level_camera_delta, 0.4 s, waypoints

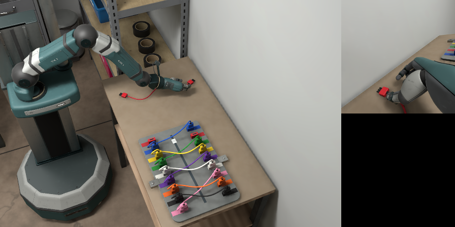R 67 1392 1382, 53 54 65, 77 0 -63, 25, tips 15 19 125, 15 74 125, 6 43 74. Base. Camera 1434, 0 76 65, 100 0 0

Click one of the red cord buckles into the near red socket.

R507508508500499500501t500499500i500500500m500500500 B500500500
